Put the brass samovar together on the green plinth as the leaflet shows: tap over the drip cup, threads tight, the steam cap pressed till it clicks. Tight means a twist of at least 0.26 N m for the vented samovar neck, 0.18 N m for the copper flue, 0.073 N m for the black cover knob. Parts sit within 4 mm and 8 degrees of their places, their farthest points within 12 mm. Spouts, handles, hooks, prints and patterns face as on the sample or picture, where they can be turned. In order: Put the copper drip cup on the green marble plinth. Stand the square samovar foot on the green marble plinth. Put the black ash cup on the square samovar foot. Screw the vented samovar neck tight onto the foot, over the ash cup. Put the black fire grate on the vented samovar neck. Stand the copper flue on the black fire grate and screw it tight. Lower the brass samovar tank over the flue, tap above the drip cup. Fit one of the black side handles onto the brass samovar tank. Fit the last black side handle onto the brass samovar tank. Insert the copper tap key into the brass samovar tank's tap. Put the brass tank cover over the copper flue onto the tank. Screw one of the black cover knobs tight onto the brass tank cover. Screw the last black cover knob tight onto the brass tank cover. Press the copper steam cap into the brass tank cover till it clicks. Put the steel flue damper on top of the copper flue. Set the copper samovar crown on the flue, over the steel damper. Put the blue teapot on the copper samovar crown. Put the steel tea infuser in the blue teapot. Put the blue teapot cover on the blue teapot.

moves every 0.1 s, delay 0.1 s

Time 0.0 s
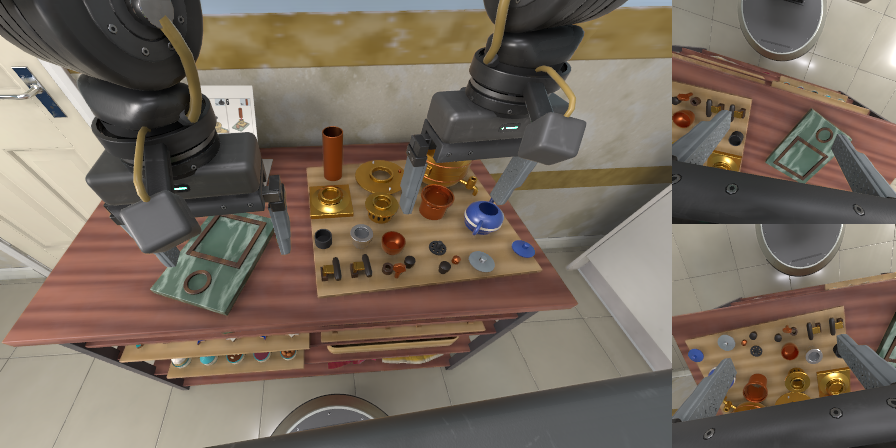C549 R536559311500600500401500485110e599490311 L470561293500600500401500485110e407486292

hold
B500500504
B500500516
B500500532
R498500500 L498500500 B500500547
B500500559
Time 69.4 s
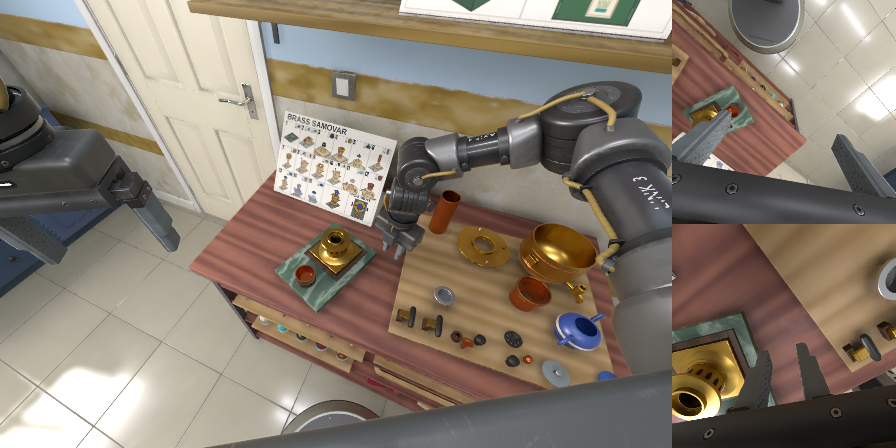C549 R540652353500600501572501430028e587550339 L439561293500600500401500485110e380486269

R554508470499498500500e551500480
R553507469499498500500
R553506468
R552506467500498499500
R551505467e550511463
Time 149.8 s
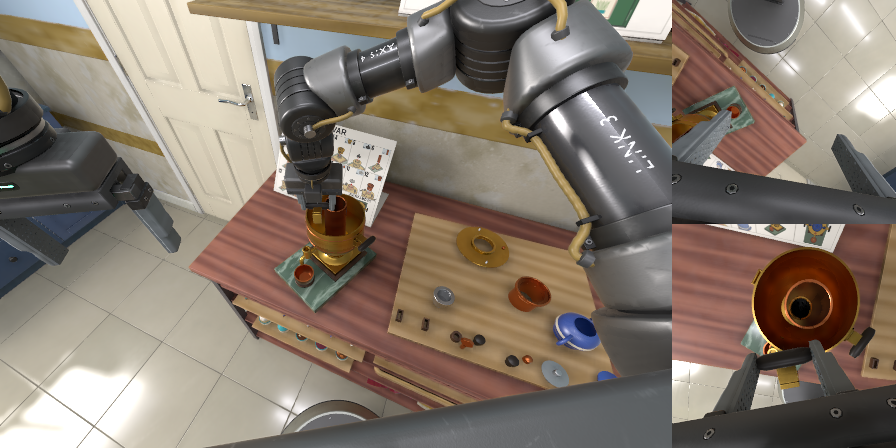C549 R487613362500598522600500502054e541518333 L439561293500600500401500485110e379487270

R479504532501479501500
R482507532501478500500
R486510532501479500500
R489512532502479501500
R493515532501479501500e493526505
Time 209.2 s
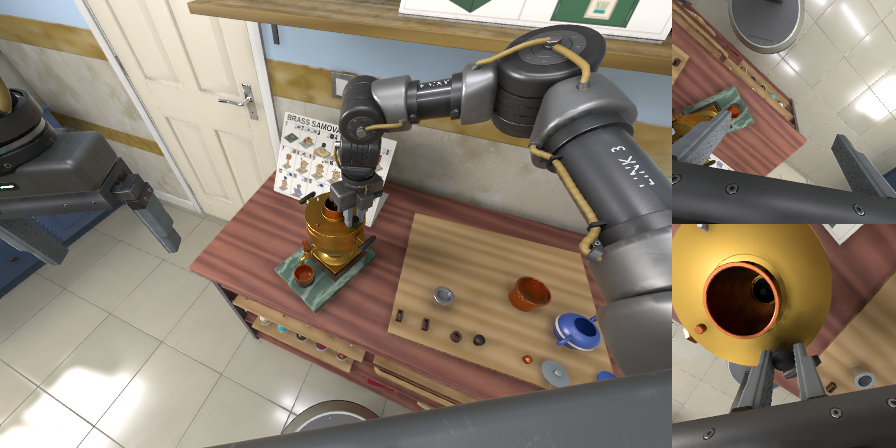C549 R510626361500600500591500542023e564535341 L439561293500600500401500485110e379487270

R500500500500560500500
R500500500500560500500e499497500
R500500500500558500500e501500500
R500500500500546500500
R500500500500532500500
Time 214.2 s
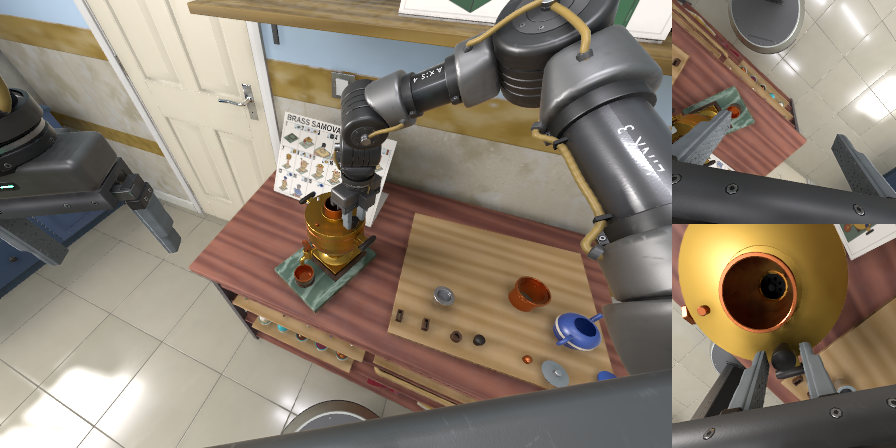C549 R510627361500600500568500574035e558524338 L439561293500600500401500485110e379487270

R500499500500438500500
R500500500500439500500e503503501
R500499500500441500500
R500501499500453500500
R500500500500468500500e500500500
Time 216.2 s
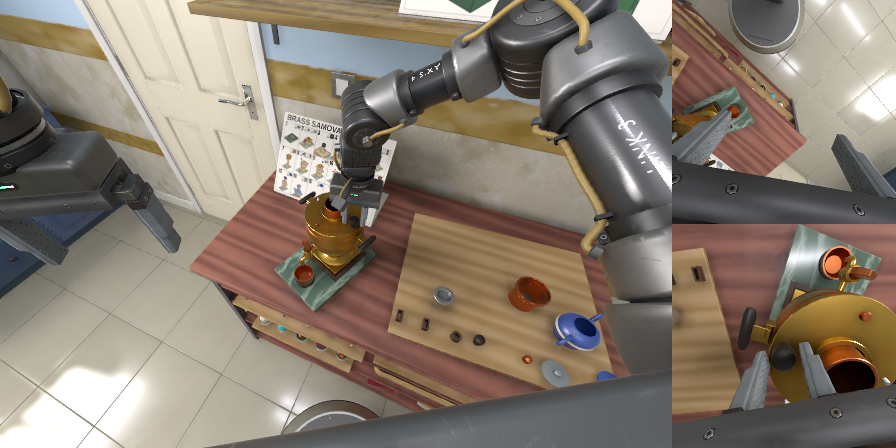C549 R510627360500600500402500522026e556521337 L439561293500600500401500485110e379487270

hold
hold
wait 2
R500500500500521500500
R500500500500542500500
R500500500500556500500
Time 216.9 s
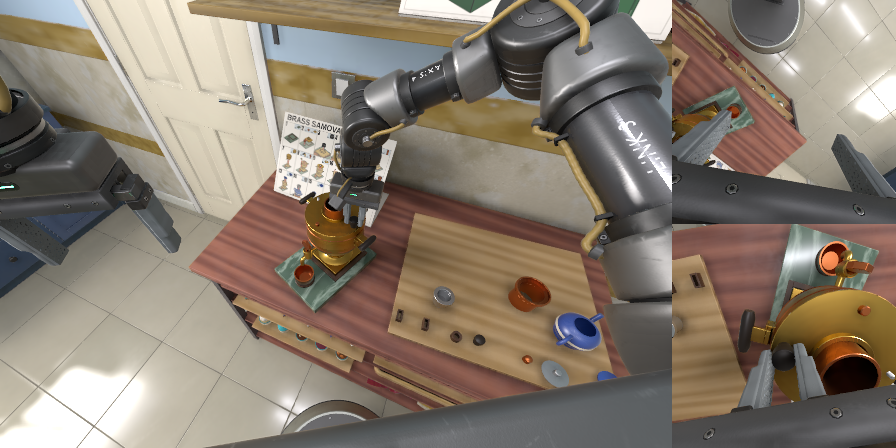C549 R510627360500600500407500537023e556521337 L439561293500600500401500485110e379487270

R501500500500558500500
R501500500500558500500
R500500500500558500500e506510503
R500500499500558500500
R500500499500555500500
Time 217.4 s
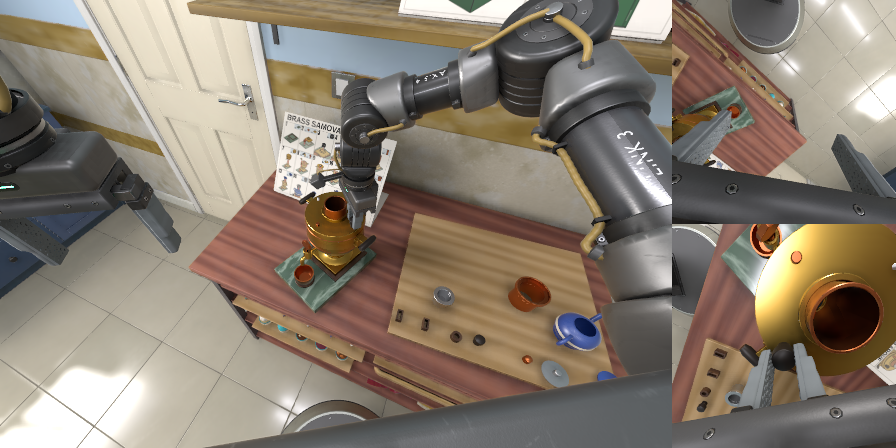C549 R510627360500600500467500594023e560527339 L439561293500600500401500485110e379487270

R500500500500544500500
R500500500500530500500
R500500500500522500500
R500500499500519500500
R500500500500519500500
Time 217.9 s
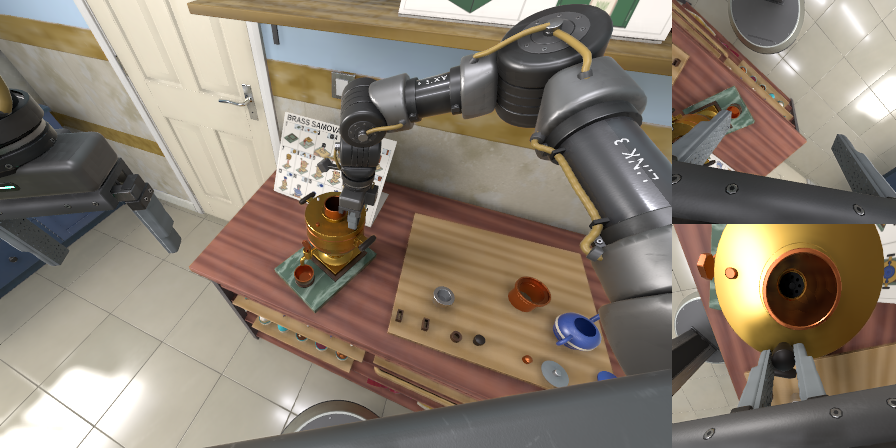C549 R510627360500600500535500594023e562531340 L439561293500600500401500485110e379487270

R500500500500521500500
R500500500500533500500
R500500499500546500500
R500500500500555500500e503507501
R500500500500557500500e500500500
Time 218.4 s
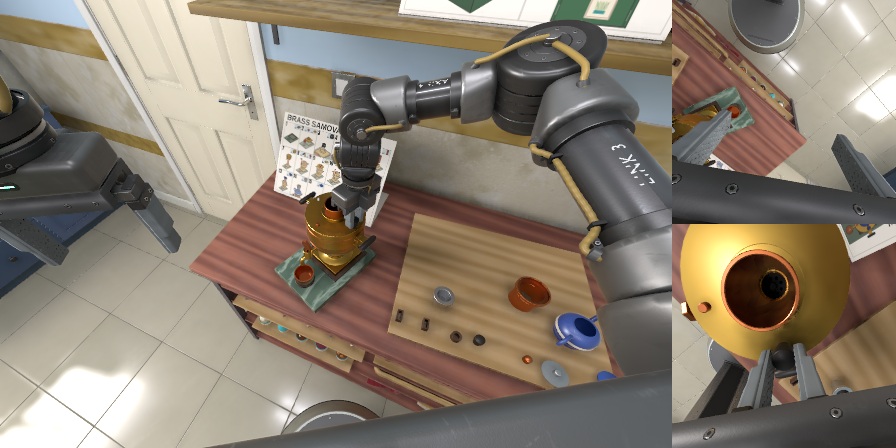C549 R510627360500600500578500562023e563535341 L439561293500600500401500485110e379487270

R500500500500558500500
R499500499500556500500e498498500
R500500500500543500500
R500500500500530500500e499496499
R500500500500522500500
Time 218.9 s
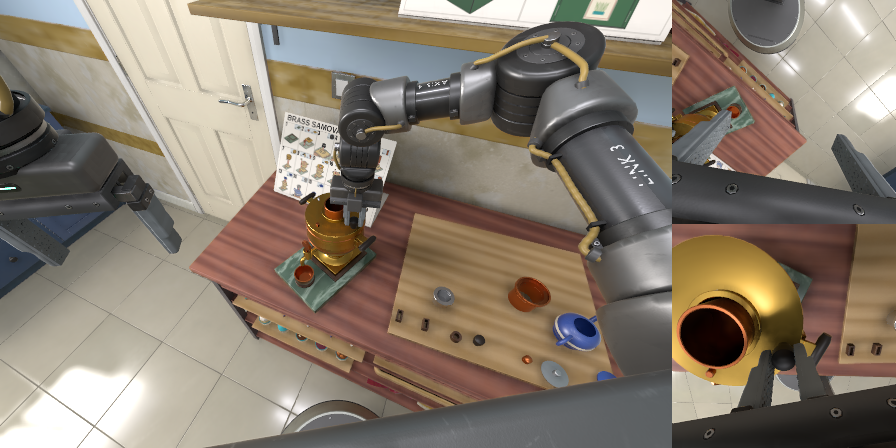C549 R510627360500600500599500483023e563535341 L439562293500600500401500485110e379487270

R500500500500520500500
R500500500500500500500 L500500500
hold
hold
hold
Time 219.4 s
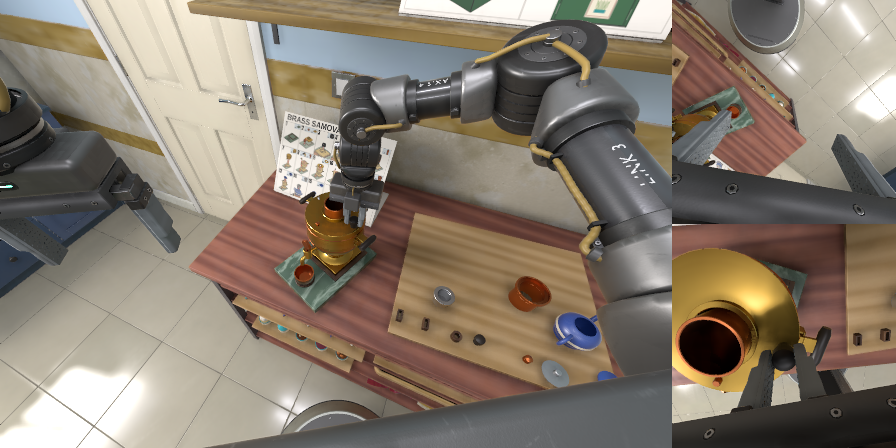C549 R510626360500600500596500472023e563535341 L439561293500600500401500485110e379487270

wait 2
R500500500500504500500
R500500500500507500500
R500500500500509500500
R500500500500509500500
R500500500500499500500
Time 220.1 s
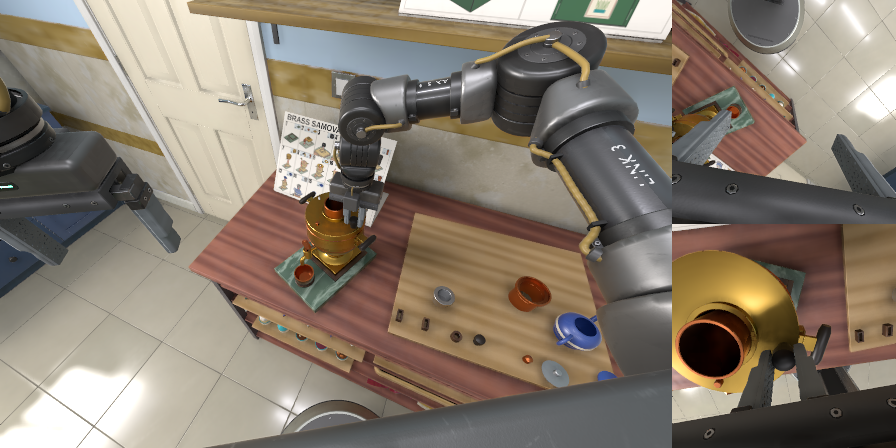C549 R510626360500600499594500466023e563535341 L439561293500600500401500485110e379487270

hold
hold
hold
hold
R500500500500500500513
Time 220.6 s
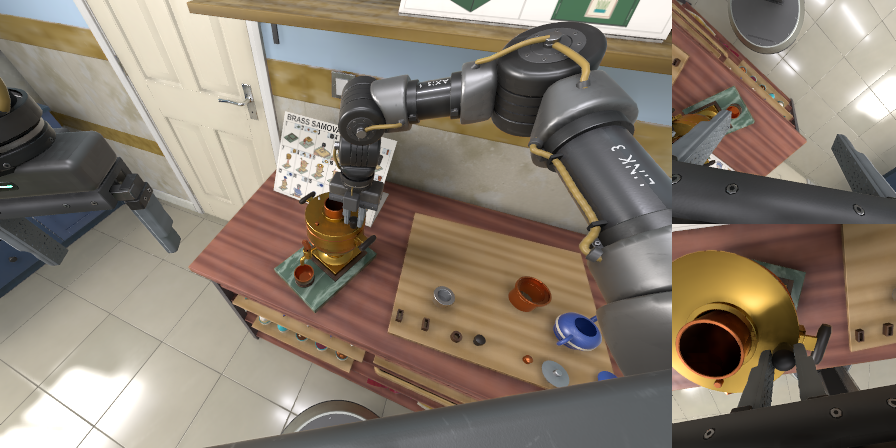C549 R510626360500600499595500467023e563535341 L439561293500600500401500485110e379487270

hold
hold
R500499500
R500498500
R501491500500499500500
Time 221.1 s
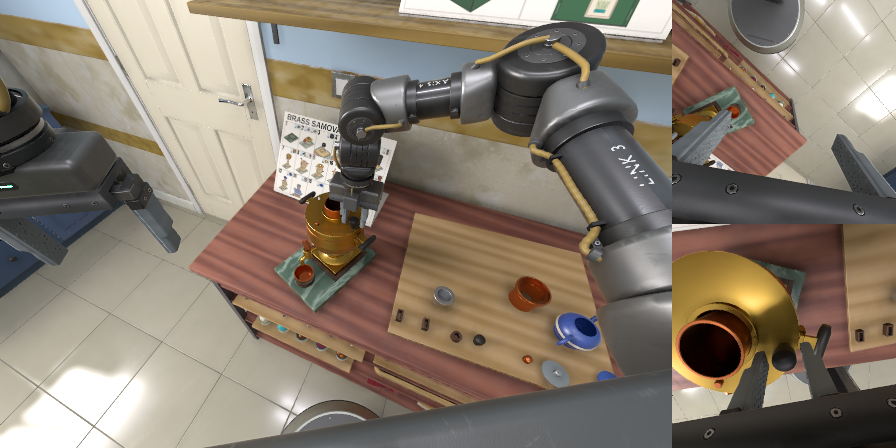C549 R510626360500600499594500467036e563535341 L439561293500600500401500485110e379487270

R503483499500498500500
R511478494500492500500e511474494
R522477488500486500504e520469492
R533480482500481500500e533471490
R541483477500479500500e542480490
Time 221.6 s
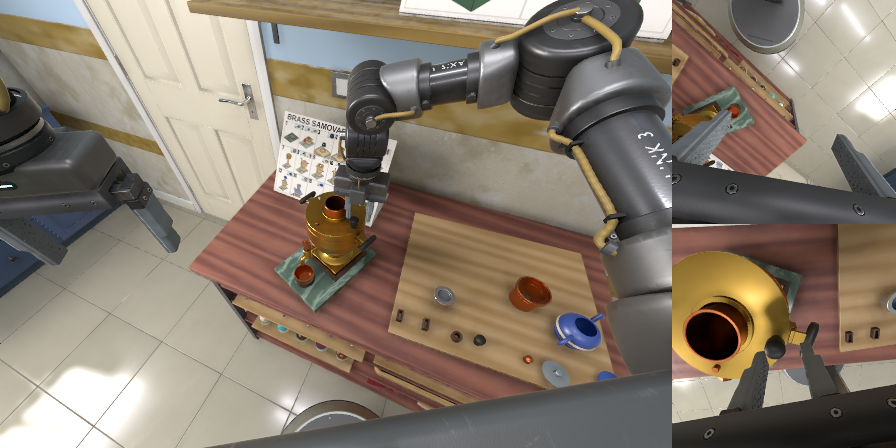C549 R514619358500600500597500477036e567527339 L439561293500600500401500485110e379487269

R546490474500478500500e547488489
R548495473500479500500e549492487
R548503472499479500500e546499487
R547509471499479500500e546502486
R546516471500478499500
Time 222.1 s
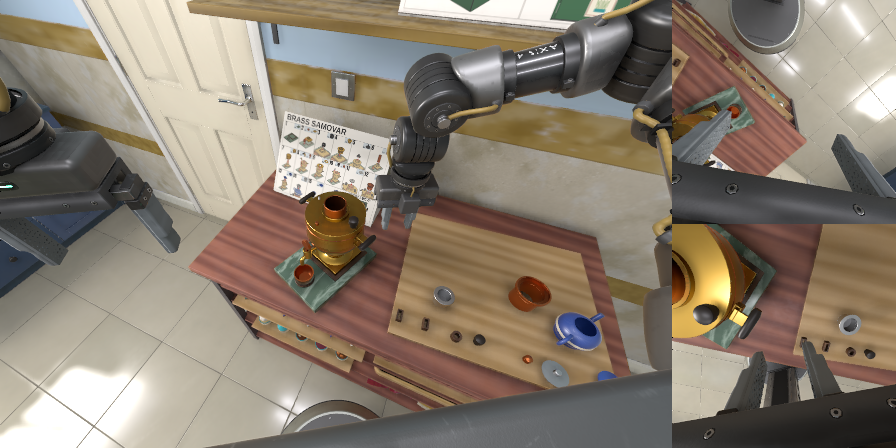C549 R535615347500600500599500511040e589521334 L439561293500600500401500485110e379487270

R546521470500478499500
R544526471500479500500
R543530471499479500500
R541535472499479500500
R539537472500478500500
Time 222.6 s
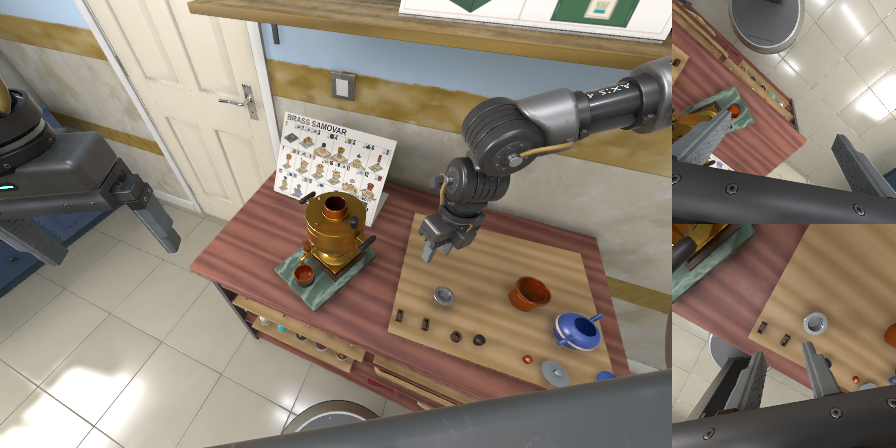C549 R556625333500600500589500545040e610528327 L439561293500600500401500485110e379487270

R536539473500479500500
R534540473500479500500e535540479
R533542474500479500500e534543476
R533544474500478500500e533546472 Le500500501
R532545474500478500500e530541469
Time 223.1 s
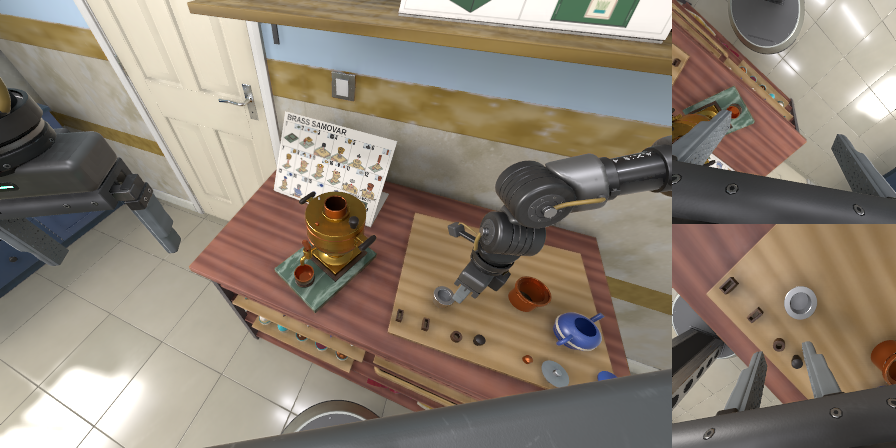C549 R574644320500600500568500574040e627546318 L439561293500600500401500485110e379487270

R530545473500478500500
R527541475501480500500
R523536477501482500500e520525470
R517526482500487500500e515520475
R512517488500491500500e509512483
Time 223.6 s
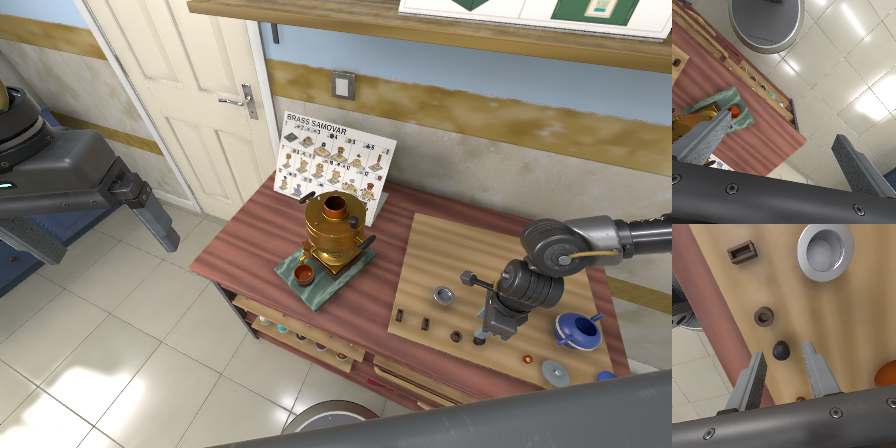C549 R587664309500600500539500592040e639562304 L439561293500600500401500485110e379487270

R506507495
hold
hold
R499500500
hold
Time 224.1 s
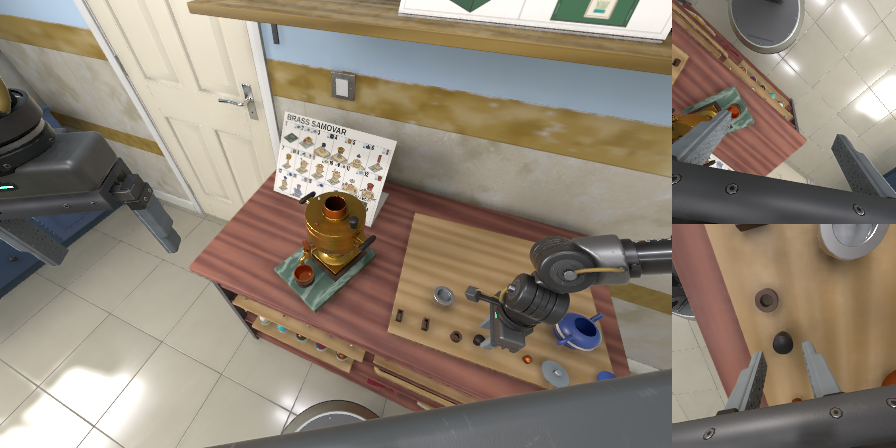C549 R591669306500600500532500595040e642565300 L439561293500600500401500485110e379487270

R499505500
R499513500
R498519500
R499520500
R499514500500499500500
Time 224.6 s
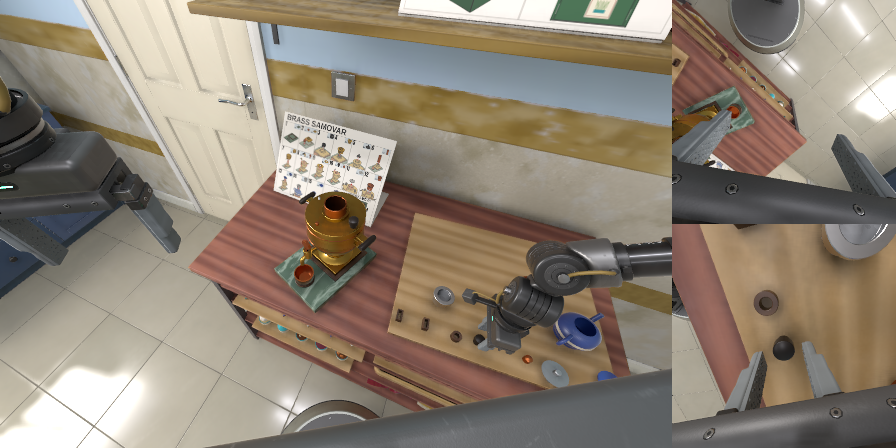C549 R590673306500600500532500595040e641567301 L439561293500600500401500485110e379487270

R500507500
hold
hold
R500500500500500500473
hold
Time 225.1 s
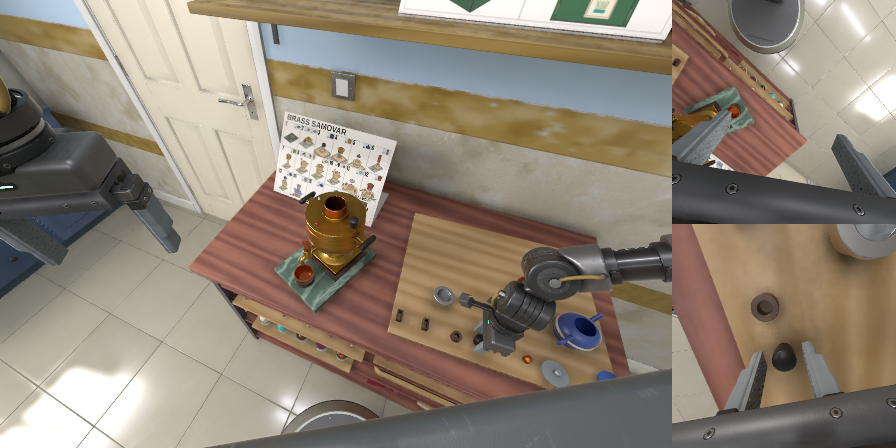C549 R590677306500600500531500595040e640570301 L439561293500600500401500485110e379487270

hold
hold
hold
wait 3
R499486502
R497472506500499500500
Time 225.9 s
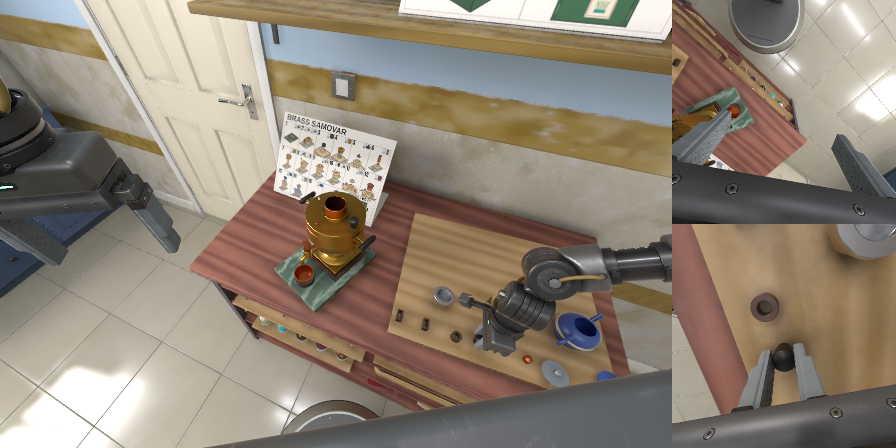C549 R590677306500600500531500595023e640570301 L439561293500600500401500485110e379487270

R493458516
R488453523500498500500
R483450530499498500500e489471521
R480451533499497499500e484471526
R477453535e480470529
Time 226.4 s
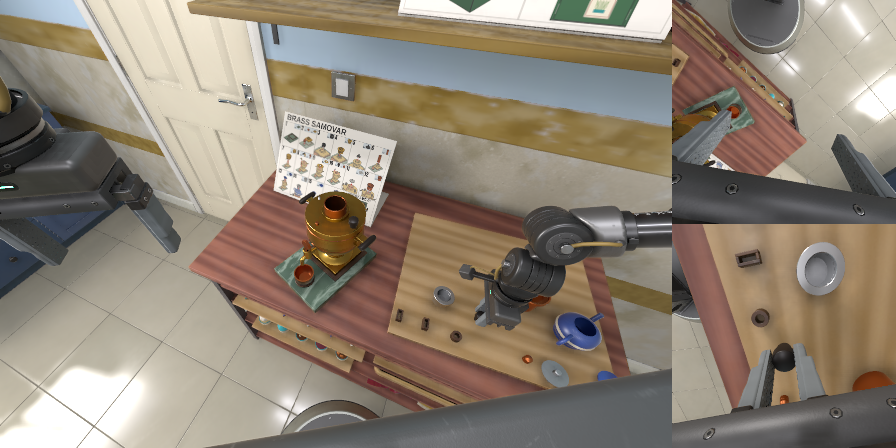C549 R585656315499600500529500596023e639560305 L439561293500600500401500485110e379487270

R475455535500498499500e477471527
R472457535500498500500e474469527
R470458535500498500500e470463527
R468460535500498500500e466463526
R467461536500498500500e465461523
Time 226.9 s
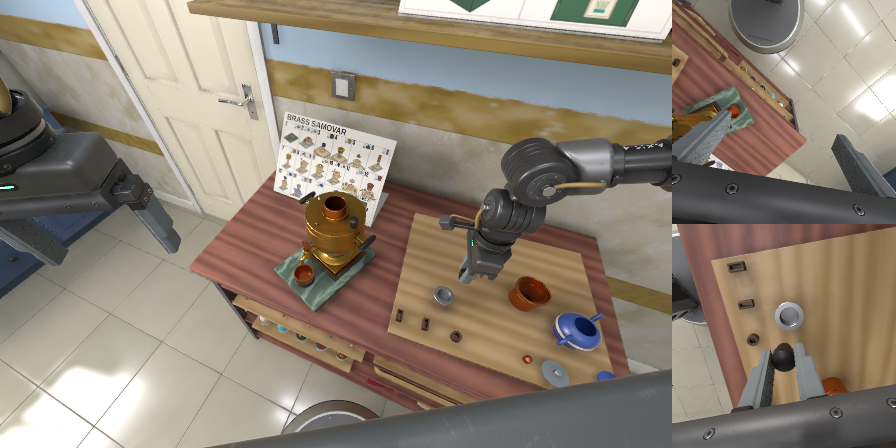C549 R572635331500600500525500597023e627545317 L439561293500600500401500485110e379487270

R464464536500497500500e461462522
R463466536e460467520
R462468535500498500500e460474518
R460469535500498500500e459479517
R458472534500498500500e454475515
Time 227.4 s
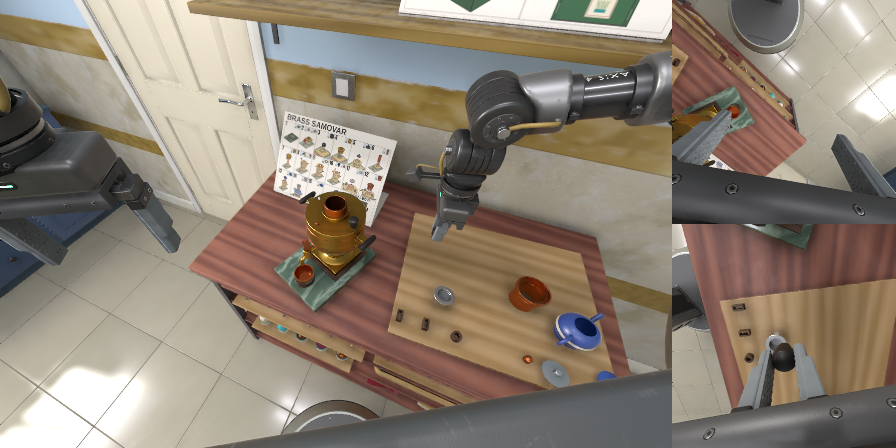C549 R557620347500600500522500597023e609528328 L439561293500600500401500485110e379487270

R455473535501498500500e449473513
R454477535501498500500e447478512
R452479534501498500500
R450483534500498501500
R449487533500498501500
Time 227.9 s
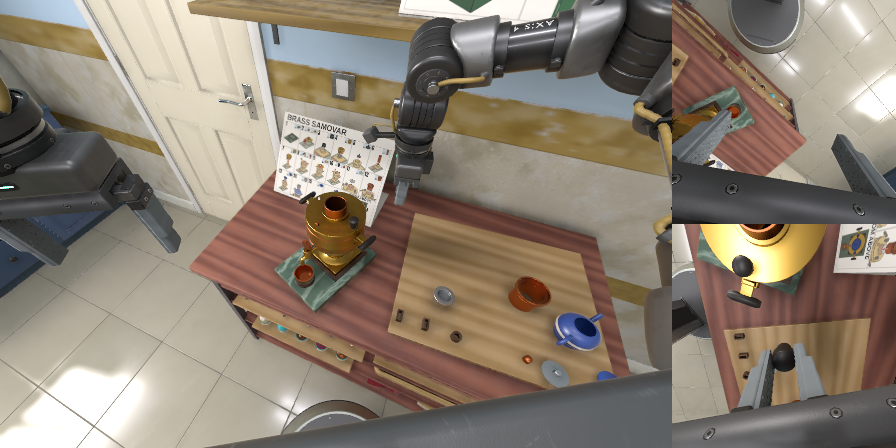C549 R533607365501600500519500598023e585518334 L439561293500600500401500485110e379487270

R448492532501498500500
R447497530501498500500
R446503528501498500500
R445510526501498500500
R447521522501498500500
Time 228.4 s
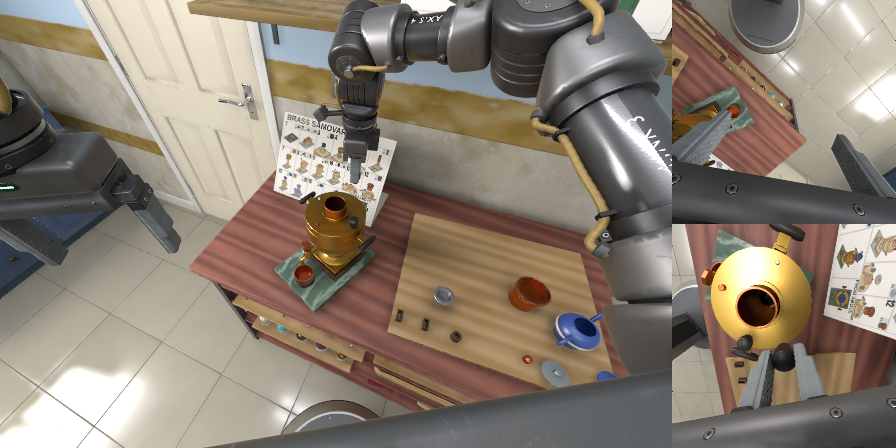C549 R507605379500600499515501599023e554520336 L439561293500600500401500485110e379487270

R452530518501498500500
R462534511501498500500
R472533506
R484525502
R493516501
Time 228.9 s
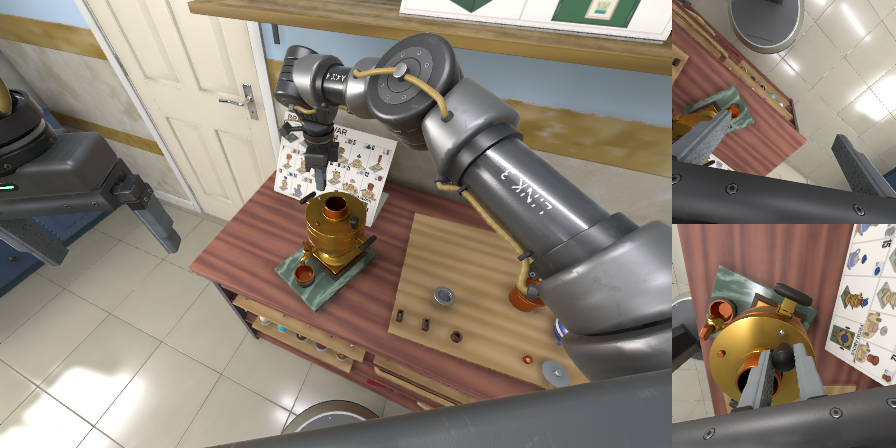C549 R488619384500600500512500599023e525536332 L439561293500600500401500485110e380487270

R499507501
R500503499500499500500
hold
hold
hold
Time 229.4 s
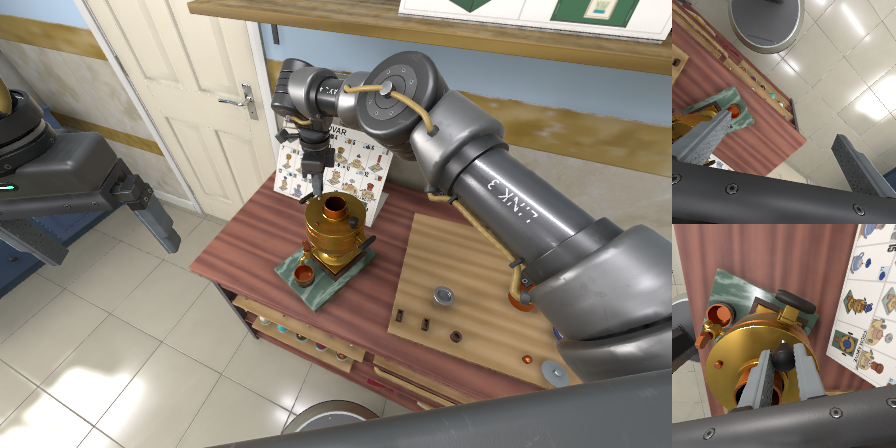C549 R487621384500600500512500599023e521540331 L439561293500600500401500485110e379487270

R501501500
R501504500
R501506499
R500506499
R500505500
R500506500
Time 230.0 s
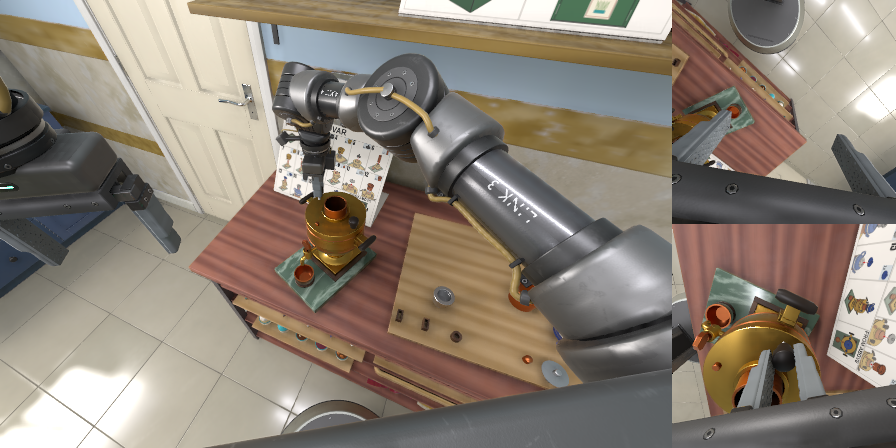C549 R487623384500600500512500599023e522541332 L439561293500600500401500485110e379487270

R500506500
R500506499
R500505500
R500505499
R500504499
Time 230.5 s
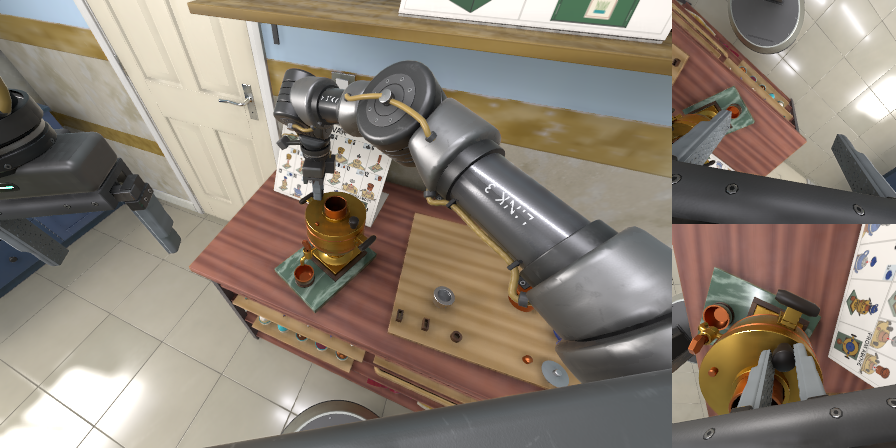C549 R487626384500600500512500599023e522543332 L439561293500600500401500485110e379487270

R500506499
R500500501
hold
R500500501
hold
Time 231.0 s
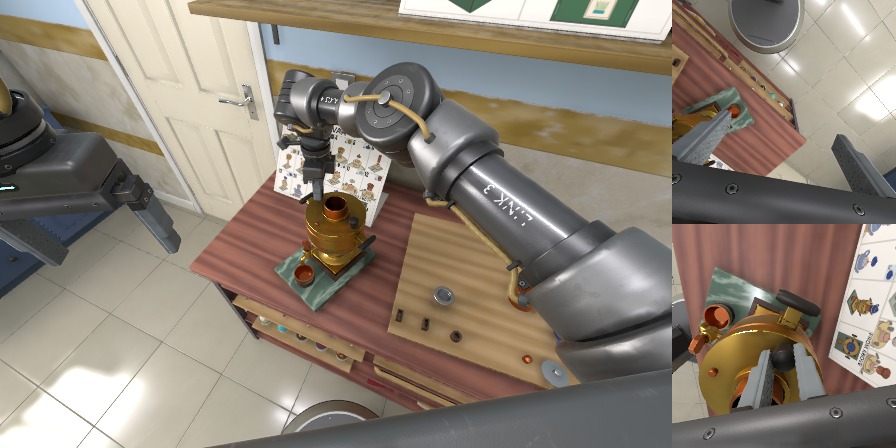C549 R487626384500600500512500599023e521543332 L439561293500600500401500485110e379487270

hold
hold
R501500500500523500500
R501501500500547500500e494511497
R501501500500561500500e495509498
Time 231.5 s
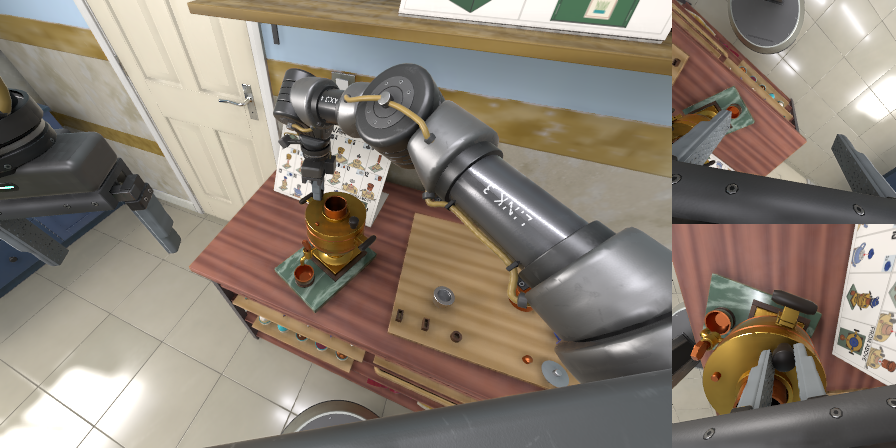C549 R487626384500600500528500596023e521543332 L439561293500600500401500485110e379487270

R501501500500563500500e497505498
R501501500500563500500e500501500
R501501500500563500500e500501500
R501501500500563500500e500501500
R501501500500563500500e501501500
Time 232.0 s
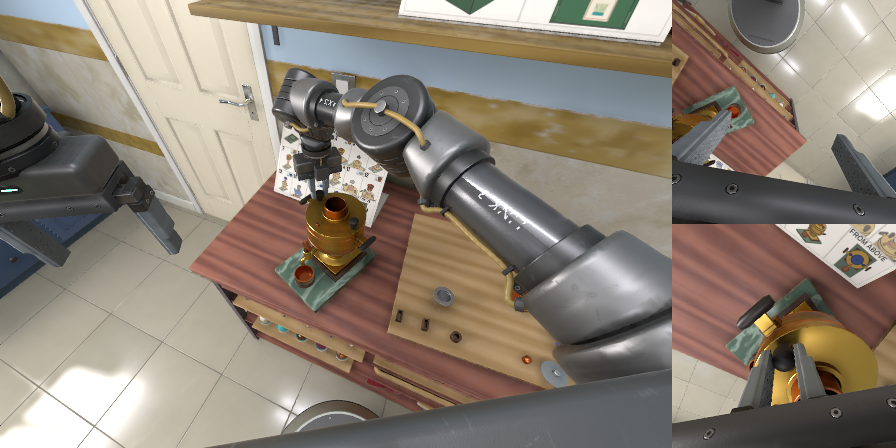C549 R487626384500600500597500524023e520546331 L439562293500600500401500485110e379487270

R501501500500563499500e500499500
R501501500500563499500e500499500
R501501500500564500500e501501500
R501501500500561500500e501501501
R501501499500547500500e502500500
